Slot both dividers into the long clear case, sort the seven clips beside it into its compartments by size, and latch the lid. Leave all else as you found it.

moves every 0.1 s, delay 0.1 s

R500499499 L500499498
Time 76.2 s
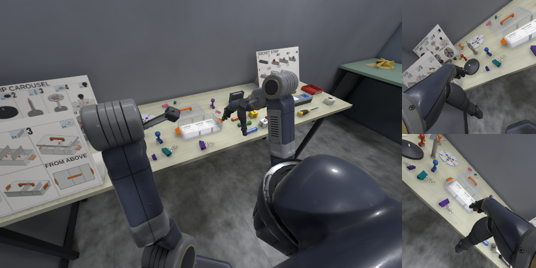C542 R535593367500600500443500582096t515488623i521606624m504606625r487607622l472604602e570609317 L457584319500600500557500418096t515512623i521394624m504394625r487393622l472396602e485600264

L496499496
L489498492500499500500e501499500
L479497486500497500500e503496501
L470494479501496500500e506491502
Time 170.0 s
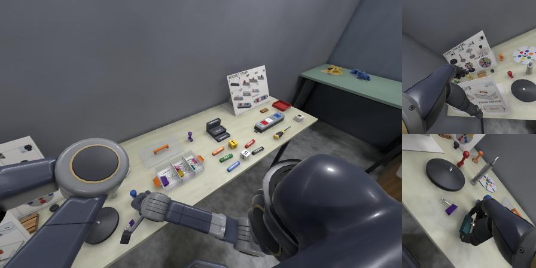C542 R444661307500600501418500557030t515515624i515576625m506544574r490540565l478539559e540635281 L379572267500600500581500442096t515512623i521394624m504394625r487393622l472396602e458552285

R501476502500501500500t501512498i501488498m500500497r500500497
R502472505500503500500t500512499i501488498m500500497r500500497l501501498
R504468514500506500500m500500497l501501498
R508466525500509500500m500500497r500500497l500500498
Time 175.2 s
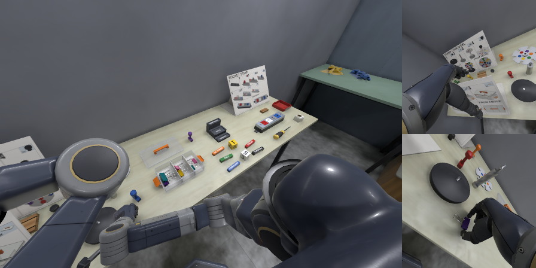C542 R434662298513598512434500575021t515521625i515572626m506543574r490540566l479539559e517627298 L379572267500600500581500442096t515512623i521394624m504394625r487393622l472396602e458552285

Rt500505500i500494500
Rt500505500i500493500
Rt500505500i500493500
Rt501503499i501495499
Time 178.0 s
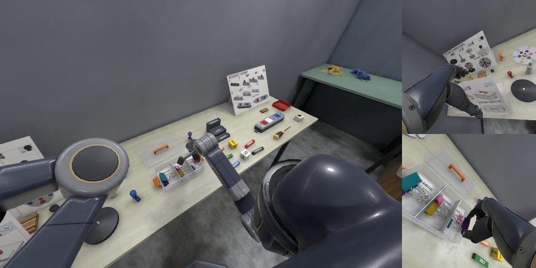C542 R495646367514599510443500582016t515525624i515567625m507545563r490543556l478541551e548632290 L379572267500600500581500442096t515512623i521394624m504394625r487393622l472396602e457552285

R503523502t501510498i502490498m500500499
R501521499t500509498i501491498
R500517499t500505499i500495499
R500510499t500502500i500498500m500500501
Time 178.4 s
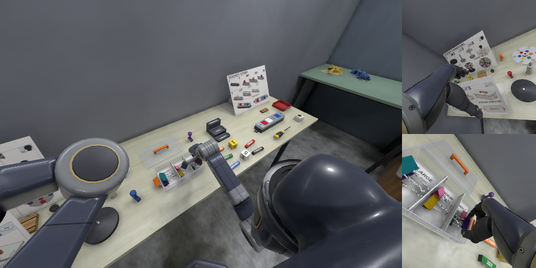C542 R497657369514598510443500582016t515525624i515567626m507545563r490543556l478541551e547634284 L379572267500600500581500442096t515512623i521394624m504394625r487393622l472396602e458552285

R500504499t500499500i500501500m500500501
Rt500498500i500502500
Rt500497500i500503500
Rt500497500i500503500
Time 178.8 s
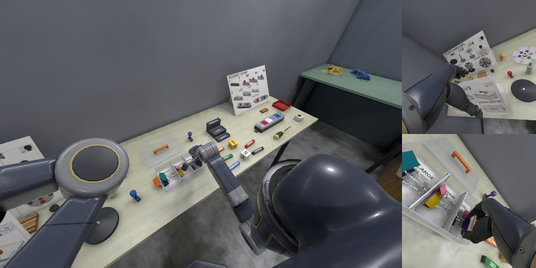C542 R497658369514598510443500582020t515522624i515570626m507545563r490543556l478541551e547634283 L379572267500600500581500442096t515512623i521394624m504394625r487393622l472396602e458552285

Ri500503500
Rt500499500m500499505r500498504l501498503
R500498499m500498507r500499504l501498505
R500492499m500499507r500498507l500499504
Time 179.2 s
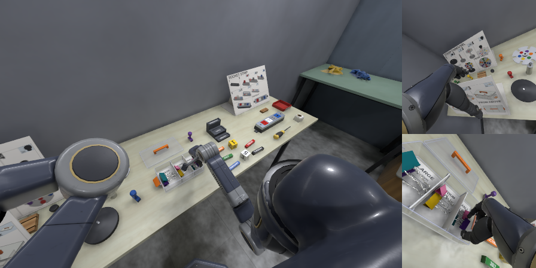C542 R497658369514598510443500582022t515520624i515572626m507543568r490541559l479540553e547634283 L379572267500600500581500442096t515512623i521394624m504394625r487393622l472396602e458552285

R500484499m500500506l500499502e505497512
R500475499m500500502r500499505l500500502
R501470499m500500502r500500502
R500473499m500500502r500500502l501500502
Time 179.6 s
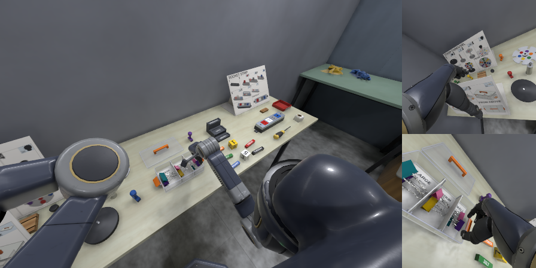C542 R497648369514598510443499582022t515520624i515573626m507543572r490540565l478539557e549632289 L379572267500600500581500442096t515512623i521394624m504394625r487393622l472396602e458552285

R500481499
R500490499l500500502
Rl500500502
hold
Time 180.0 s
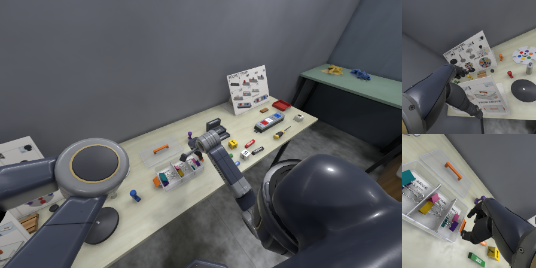C542 R497643369514598510443500582022t515520624i515573626m507543574r490540566l478539559e549631293 L379572267500600500581500442096t515512623i521394624m504394625r487393622l472396602e458552285

hold
Rt500499500i500502500
Rt500493501i501510501m499501509
Rt500481501i502521501m498514534
Rt501476500i505526499m497537547
Rt501475498i507522498m500554539
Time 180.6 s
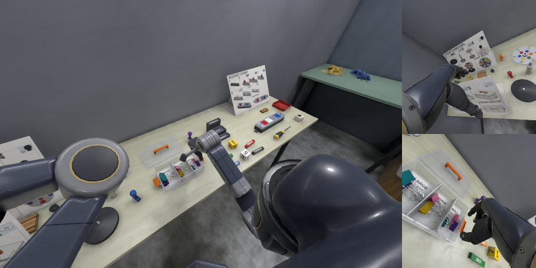C542 R497643369514598510443500582044t515509626i516588627m505547597r490540566l479539559e549631292 L379572267500600500581500442096t515512623i521394624m504394625r487393622l472396602e458552285

Ri507513497m502549518
Rt500491498m502530503
Rm501513499
hold
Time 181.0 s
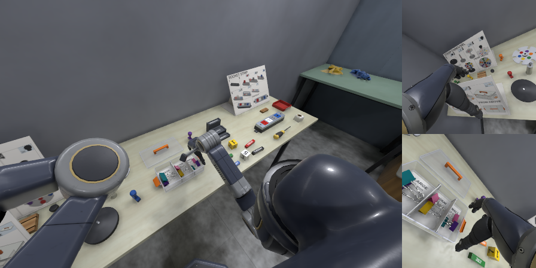C542 R497643369514598510443500582096t515488623i524605624m506603625r490540566l479539559e549631292 L379572267500600500581500442096t515512623i521394624m504394625r487393622l472396602e458552285

R496499500t500508501i500487501m500490500
R490499504499500501500t500512501i500483501m500487500
R479500509t500513501i500485501m500487500
R468500514498500502500t500512500i500487500m500488500
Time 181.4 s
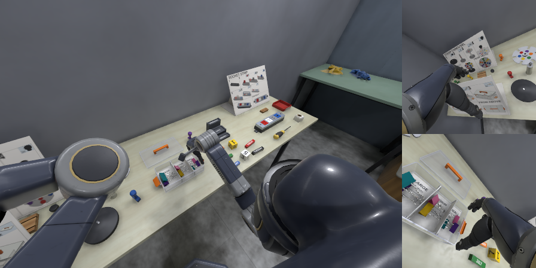C542 R494643371514599509444500583081t515497624i524592625m506595625r490540566l479539559e549629298 L379572267500600500581500442096t515512623i521394624m504394625r487393622l472396602e457552285

R460500517498499504500t500513500i500487500m500488500
R456500519498499504500t500513500i500488500m500488500
R454500520498500504500t500512500i500488500m500488500e482480535
R453500520498500504500t500511500i500495500m500488500
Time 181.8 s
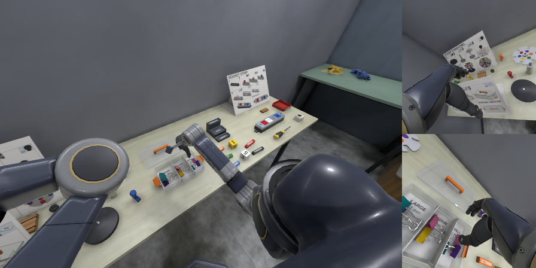C542 R478644377510599506443501582055t515510624i524578625m506582625r490540566l479539559e544624309 L379572267499600500581500442096t515512623i521394624m504394625r487393622l472396602e458552285

R454500520498499504500t500510500i500495500m500495500
R454500520498499505500t500504500i500497500m500495500
R455500520498499505500t500503500
R458500518498499504500t500500499i500499500m500499500
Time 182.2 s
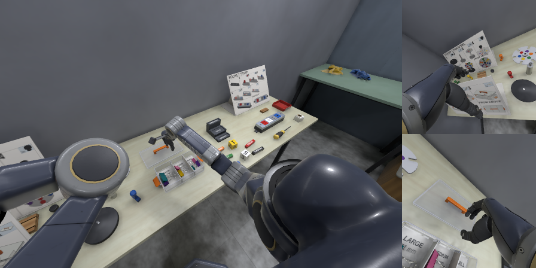C542 R455644388504600501442501581034t515522624i524570625m506571625r490540566l479539559e529612324 L379572267499600500581500442096t515512623i521394624m504394625r487393622l472396602e458552285

R468504513499500503500t500506499i500497499m500498499r500500499l500500499
R484510506t500501500i500499500m500499500r500500501l501500500
R497511502t500504500i500498500m500497500r500500499l500500499
R501506500t500507499i499497500m500496499r500500497l501500498
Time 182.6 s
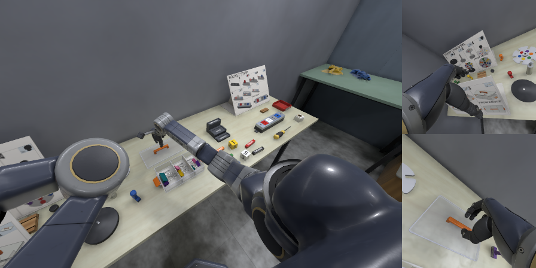C542 R444647392501600499441501581029t515525624i524568625m506569625r490540566l479539559e522608326 L379572267500600500581500442096t515512623i521394624m504394625r487393622l472396602e458552285

Rt500499500i500501500m500501500r500500501l500500501
Rr500500501
Rl500500502
Rt500498501m500501501
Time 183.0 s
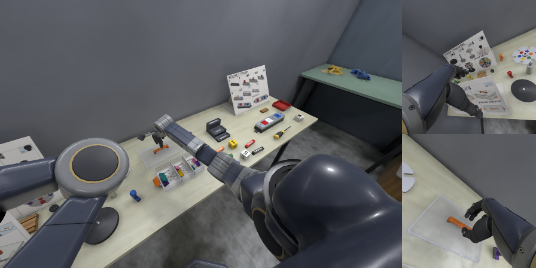C542 R444648393500600500442500581027t515526624i524568625m506569625r490540566l479539559e522608326 L379572267500600500581500442096t515512623i521394624m504394625r487393622l472396602e458552285

hold
hold
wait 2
R501506499
R501513499
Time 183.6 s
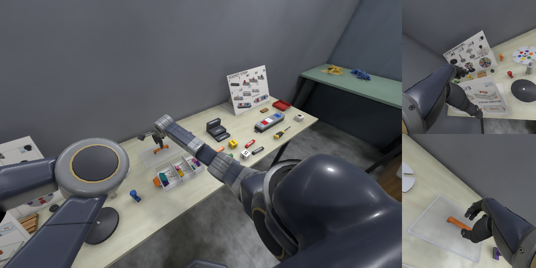C542 R444649393501600500442500581030t515524625i524569625m506570626r490540566l479539560e522608326 L379572267500600500581500442096t515512623i521394624m504394625r487393622l472396602e458552285

R500515499
R500513499
R500508498
hold
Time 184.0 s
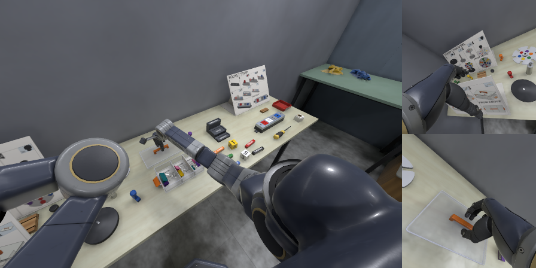C542 R444655393501600500442501581030t515524625i524569625m506570626r490540566l479539560e522609324 L379572267500600500581500442096t515512623i521394624m504394625r487393622l472396602e458552285

hold
Rt500505500i500497501m500495500
Rt500506500i500496501m500494500
R500500499t500506500i500495500m500494500
Rt500505500i500493500m500494500
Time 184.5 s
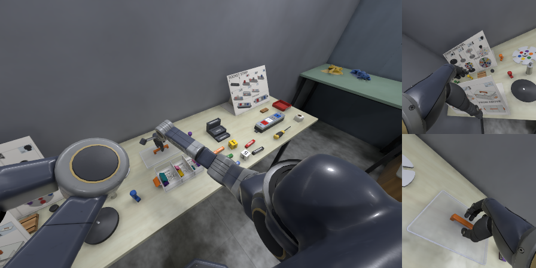C542 R444655393500600500442500581022t515529625i524566626m506565626r490540566l479539560e522610324 L379572267500600500581500442096t515512623i521394624m504394625r487393622l472396602e458552285

Rt500505500i500493500m500494500
Rt500505500i500494500m500494500
Rt500505499i500493499m500494499
Rt500502499i500497499m500498499
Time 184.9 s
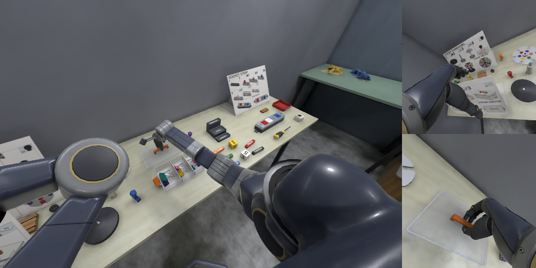C542 R444655393500600500442500581011t515533625i524560626m506559626r490540566l479539560e522610324 L379572267500600500581500442096t515512623i521394624m504394625r487393622l472396602e458552285

R501499499t500508498i499496499m500497498r500500499l500500499
Rt501514496i498494498m500495497r500500497l501500497
Rt501517495i498493498m500493497
Ri499492497r500500497l501501497
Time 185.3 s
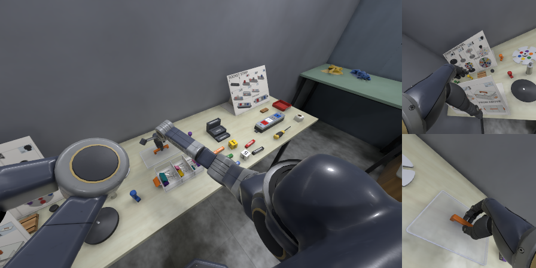C542 R444655393501600500442500581009t515534625i524558626m506559626r490540564l479539557e522610324 L379572267500600500581500442096t515512623i521394624m504394625r487393622l472396602e458552285

R500499499i499491497m499492497r500500497l501500497
hold
R500500499i498492497r500500497l500500498
hold
R501499499t502516495r500501497l500500498
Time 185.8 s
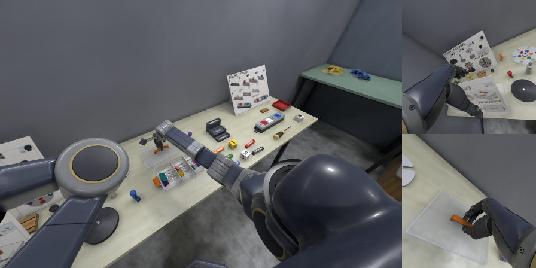C542 R444656393500600500442500581009t515534625i524558626m506558626r490540560l479539554e522610324 L379572267500600500581500442096t515512623i521394624m504394625r487393622l472396602e458552285

R501492499
R501483499r500501498l500501498
R500473499e502491508
R500468499
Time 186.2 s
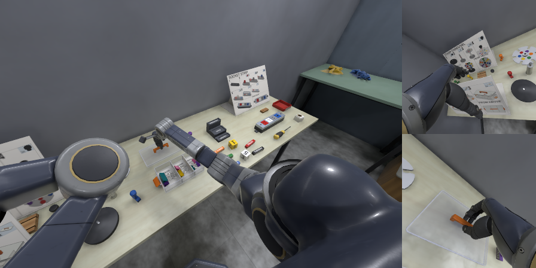C542 R444649392500600500442500581009t515534625i524558626m506558626r490541557l479540552e523608326 L379572267500600500581500442096t515512623i521394624m504394625r487393622l472396602e458552285

R500471499r499501499l500501499
R500479498
R500489499
Rr500502499
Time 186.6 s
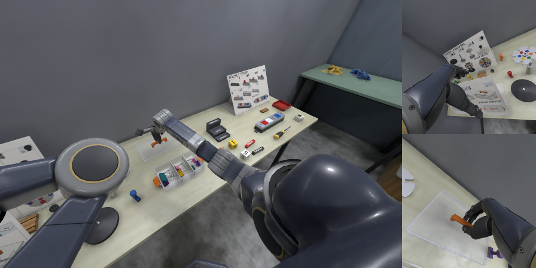C542 R444640393500600500442500581009t515534625i524558626m506558626r490542556l478541551e523605328 L379572267500600500581500442096t515512623i521394624m504394625r487393622l472396602e458552285

hold
hold
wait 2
R505498493
R511497486500500499500
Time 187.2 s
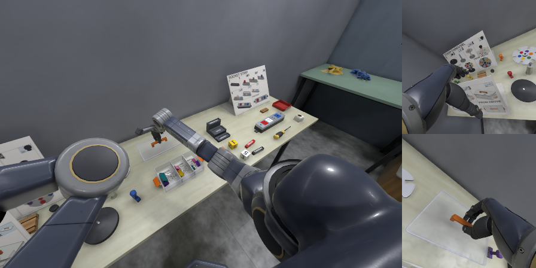C542 R444640392500600500441500581009t515534625i524558626m506558626r490543556l478541551e523606327 L379572267500600500581500442096t515512623i521394624m504394625r487393622l472396602e458552285

R518497478500501498500
R524496472499501498500
R528496466499501498500
R530496463499501497500
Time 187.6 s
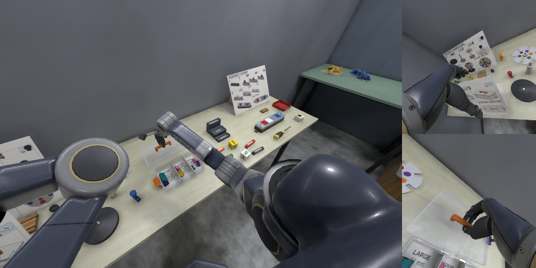C542 R454639380503600499443502582009t515534625i524558626m506558626r490543556l478541551e531614322 L379572267500600500581500442096t515512623i521394624m504394625r487393622l472396602e458552285

R530496462499501496500e520517483
R530496463499501496500
R529496465498501497500
R525497469498501497500
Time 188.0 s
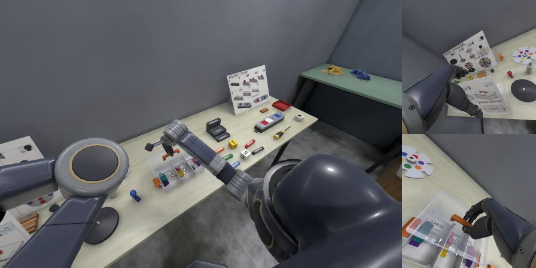C542 R467637365507600498444505583009t515534625i524558626m506558626r490543556l478541551e539622313 L379572267500600500581500442096t515512623i521394624m504394625r487393622l472396602e458552285

R517501478
R509505488
R503507495
R501507499500500499500
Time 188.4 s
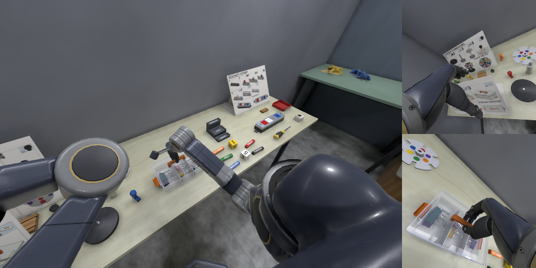C542 R472639359508600497445507583009t515534625i524558626m506558626r490543556l478541551e542626307 L379572267500600500581500442096t515512623i521394624m504394625r487393622l472396602e458552285

R500508499
R500507499
R501505499
R502503499
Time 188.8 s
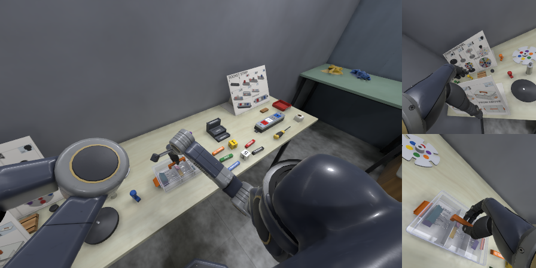C542 R472642359509600497445507583009t515534625i524558626m506558626r490543556l478541551e542627305 L379572267500600500581500442096t515512623i521394624m504394625r487393622l472396602e458552285

R503502498
R505500498
R506500498
R506501498501500502500
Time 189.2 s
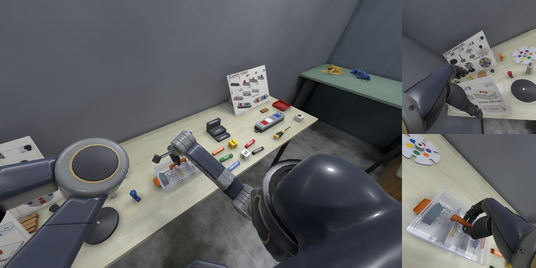C542 R474643358509600497445507583009t515534625i524558626m506558626r490543556l478541551e543627303 L379572267500600500581500442096t515512623i521394624m504394625r487393622l472396602e458552285

R505503497502500504500
R504504497502501504500
R503505498502500504500
R502505498502500504500
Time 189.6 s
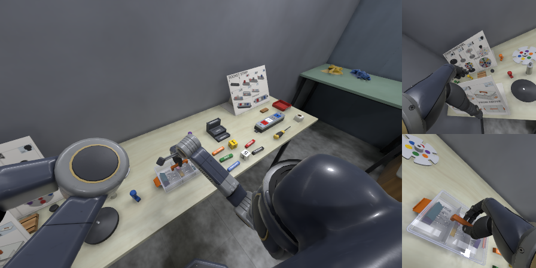C542 R475645358503600500445502583009t515534625i524558626m506558626r490543556l478541551e544630297 L379572267500600500581500442096t515512623i521394624m504394625r487393622l472396602e458552285

hold
R500500499
hold
hold
hold
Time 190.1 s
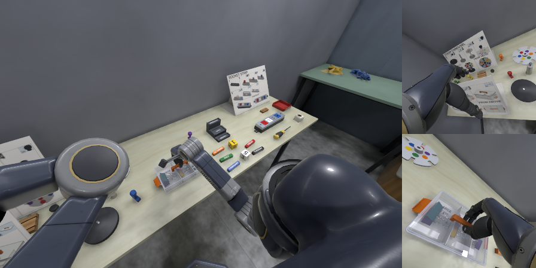C542 R475646358501600501445500583009t515534625i524558626m506558626r490543556l478541551e545631295 L379572267500600500581500442096t515512623i521394624m504394625r487393622l472396602e458552285

Lt517491502i501493497m500497500
Lt548461497i502480490m500484497r499493498l499498499
Lt560431479i504471482m500471491r498479491l496494496
Lt538411459i505469476m500462482r496474486l492488490
Lt499420455m500470481r496473481l491486487
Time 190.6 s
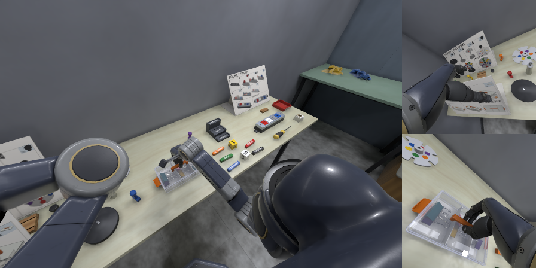C542 R475646358501600501445500583009t515534625i524558626m506558626r490543556l478541551e545631295 L379572267500600500581500442078t572465614i524372612m504371620r486379617l470392600e458552285

Lt481449470r497483486l492487486
Lt484478487i500497496r499494495l495493493
Lt491496500i497507507m500505505r500502502
Lt495512509i491537523m500543522r501521514l499503502
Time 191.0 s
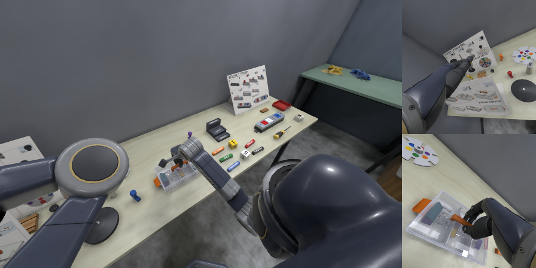C542 R475646358501600501445500583009t515534625i524558626m506558626r490543556l478541551e545631295 L379572267500600500581500442030t561400576i526361602m504348604r483359602l461380590e458552285

Lt488526512i492570525m500590508r504571513l505540516
Lt478539507i495579514m502596470r506594479l514574499
Lt468544495i499553502m503563449r506574453l516572468
Li500524497r503531452l506542457
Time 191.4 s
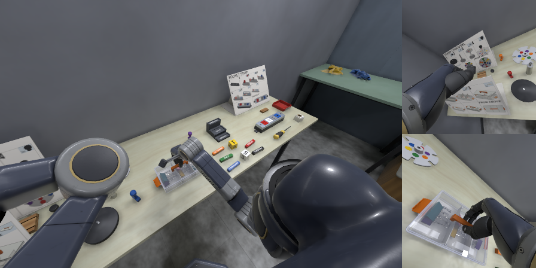C542 R475646358501600501445500584009t515534625i524558626m506558626r490543556l478541551e545631295 L379572267500600500581500442000t542429588i517435628m505448601r488446603l473438600e458552285

Lt485519496l505510473
Lt493506498m500500496r500500492
Rt501513496i499495498m500495497 L501501500t498502499i500503499l501499496
Rt500504499i500498499m500498499 L505505503500499500500t499501498i500504499
